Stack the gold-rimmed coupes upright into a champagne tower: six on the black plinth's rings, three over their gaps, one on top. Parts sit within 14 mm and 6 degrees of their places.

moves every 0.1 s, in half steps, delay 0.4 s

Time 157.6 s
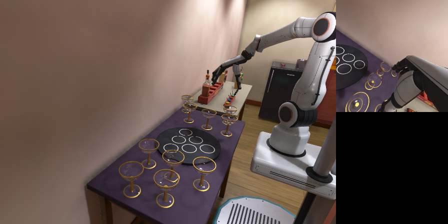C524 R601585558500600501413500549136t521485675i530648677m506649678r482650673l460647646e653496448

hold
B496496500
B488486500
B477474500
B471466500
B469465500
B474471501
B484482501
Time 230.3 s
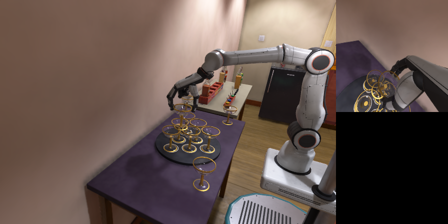C524 R529601495500600500403500523090t522512677i534624678m508622678r485561580l469559572e662528465

R503488500t500491500i500508500m500508500r500497504l501497503
R503478497t500486500i500512500m500513500r501496505l500498504
R506462487t500486500i500511500m500512500r500497509l501497508
R511450472i500505500r500500506l500500505
R520446443r500500504l501499503
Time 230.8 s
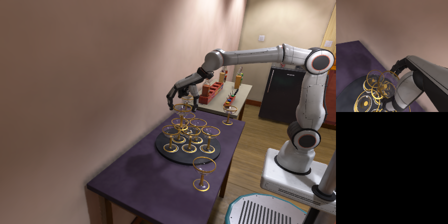C524 R529600495500600500403500523099t522508677i534629678m508627678r485560580l469559573e662528465

R527458416r500500503l501500502
R532478398r500500503l501500502
R533498394t499500500r500500503l500500502
R532520395r500500503l500500503
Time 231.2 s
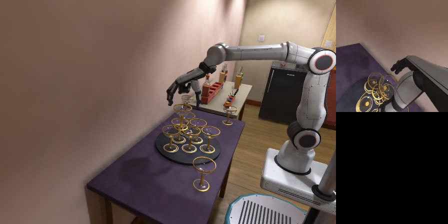C524 R531591488500600500403500523124t522494677i534639678m509639678r486558589l469557580e666528463

R530536400
R531550405
R530558410l501499501
R529566414
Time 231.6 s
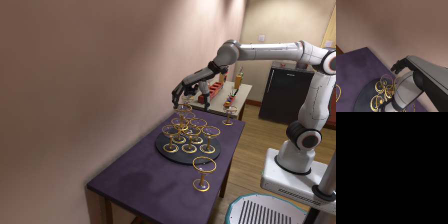C524 R537590466499600501403499523124t521494677i534639678m509639678r486557592l469556583e674527461

R526572417
R525576421
R525576424
R522568434
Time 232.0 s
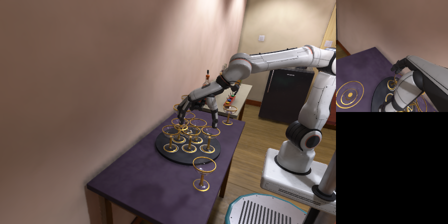C524 R542600448500600501403499523124t521494677i534639678m509639678r486557594l470556585e678527462

R517556449
R511540465
R508526478
R505510491
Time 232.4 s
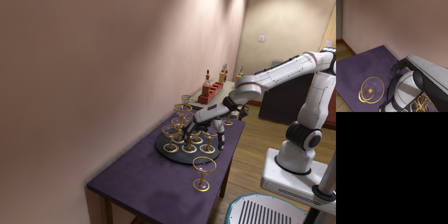C524 R548618429500600501403500523124t521494677i534639678m509639678r486557594l470555585e675527462

hold
hold
hold
hold
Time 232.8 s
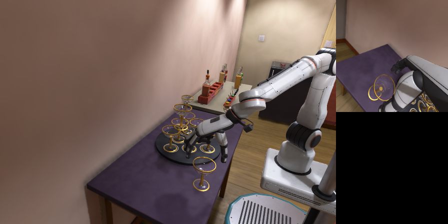C524 R549625423500600500403500523124t521494677i534639678m509639678r486557594l470555585e673527460

hold
hold
R499498502
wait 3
R502516501t500506500i500495500m500494500
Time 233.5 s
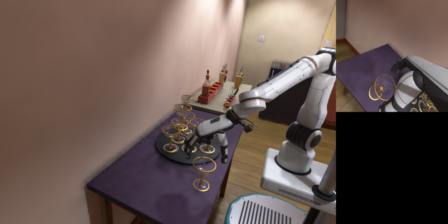C524 R549625423500600500403500522124t521494677i534639678m509639678r486557594l470555585e673527461

R500534500t500512500i500489500m500488500
R500542500t500512500i500488500m500487500
R499536502t500511500i500488500m500488500
R500524503t500505500i500498500m500497500l500500499
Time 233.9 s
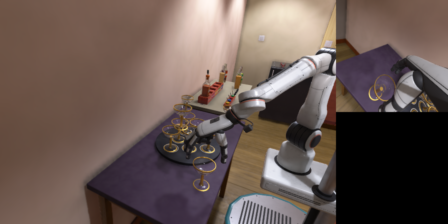C524 R549626423500600500403500523122t521495677i534638678m509638678r486557594l470555585e672527460

R502512501t501518500i499492500m500492500r500500497l500501497
Rt502532498i499486500m500487499r500500496l501501496
Rt502540495i498480499m500481497r500500496l501501496
Rt502533496i499482499m500484497r500500496l501501496
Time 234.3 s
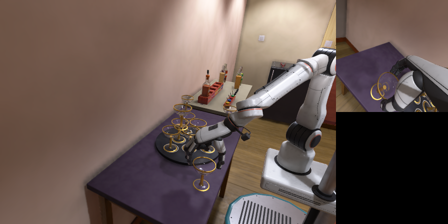C524 R549634423500600500403500522094t521508677i534624678m508623678r486557594l470555585e669527459

Rt501530496m500483497r500500496l501501497
Rt501523498i499486500m500487499r500501496l501501497
Rt500517499i499489500m500490499r500501496l500501497
Rt500512500i499492500m500493500r500501496l500501497
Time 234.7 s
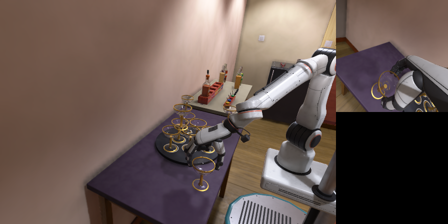C524 R549634423500600500403500522089t521513677i534624678m508623678r486557589l470556580e669527459

Rt500509500i499494500m500495500r500501496l500501497
Rt500507500i500495500r500501496l500501497
hold
R502498501t500512499i500493500m501494499r499502498
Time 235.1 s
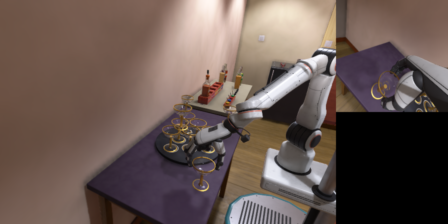C524 R549634423500600500403500522090t521512677i534623678m508622678r486558584l470558576e669527459

R500490503t500515499i499492500m500492499
R502476507t500516499r499502499
R501456517500504500500t500516500i499491500m500492499
R502440528500510500500
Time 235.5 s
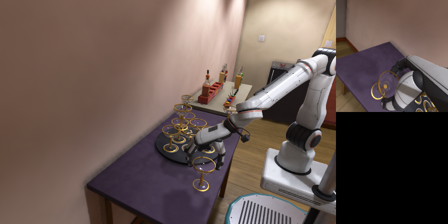C524 R549634423500600500403500522091t521511677i534623678m509622678r486559580l469559573e669527459

R504422545500518500500
R506412561500524500500
R506408570500528500500
R506414573501528498500
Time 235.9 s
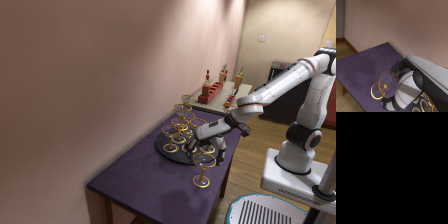C524 R549626427500600500403500526090t521511677i534623678m509622678r486561580l469559573e672527460

R506418576501528498500
R508420580501528498500
R507426585501528498500
R507434590503528500500
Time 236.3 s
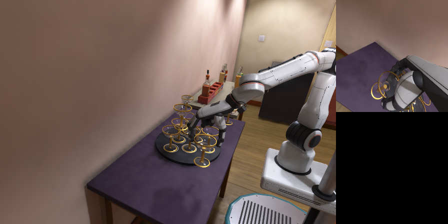C524 R550610439500600499409500542090t521511677i534623678m509622678r486561580l469559573e678527463

R508446599503528500500
R508460604503528500500
R509482610504528498500
R509502610503528497500
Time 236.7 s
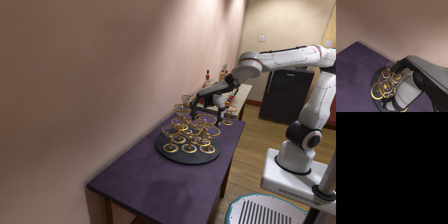C524 R552592458500600499421501562090t521511677i534623678m509622678r486561580l469559573e683527463

R508516602501526498500
R507524585503524500500
R505524562504518501500
R503520539504512501500
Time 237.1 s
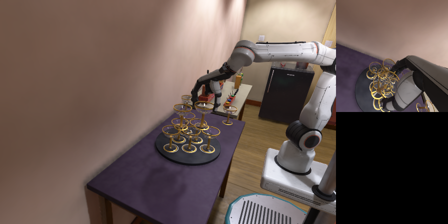C524 R554588481500600498436501577090t521511677i534623678m509622678r486561580l469559573e682527462

R503510521
hold
hold
hold
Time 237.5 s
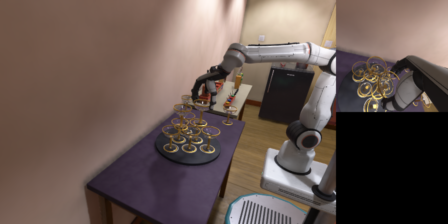C524 R555593495500600499447501585090t521511677i534623678m509622678r486561580l469559573e680527461

Rt501516499
hold
hold
hold
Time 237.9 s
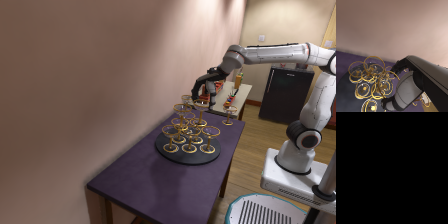C524 R555593495500600500447500585090t521511677i534623678m509622678r486561580l469559573e680527461

R503508500
R506520500
R506524500
R504522501
R503516500
R503510500
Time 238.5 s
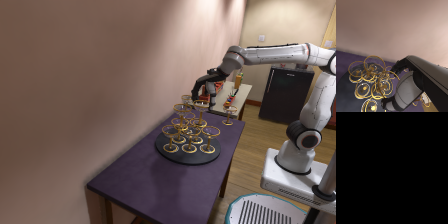C524 R555596495500600500447500585090t521511677i534623678m509622678r486561580l469559573e680527461

R502504501
R502502501
hold
hold
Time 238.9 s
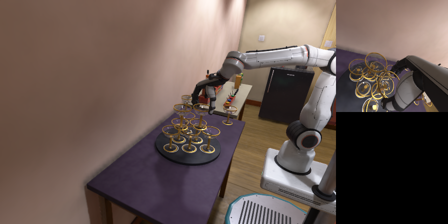C524 R555600495500600500447500585090t521511677i534623678m509622678r486561580l469559573e680527461

hold
R502500501t501508500i499496500m500496500
Rt500500499i500499500m500499500
Rt500499500i500501500m500501500
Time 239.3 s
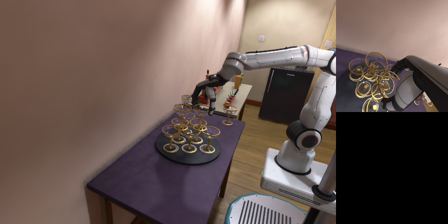C524 R555600495500600500447500585090t521511677i534623678m509622678r486561580l469559573e680527461

Rt500499500i500502500m500502500
Rt500499501i500503500m500503500
R502496501t500498500i500503500m500503500
R502488501t500492500i500508500m500508500r500499502l500499502
R502480504t500488500i500512500m500513500r500497509l501497508
R501468517t500488500i500511500m500513500r500499507l500499506
R500458534500502500500m500508500r500499504l500499503
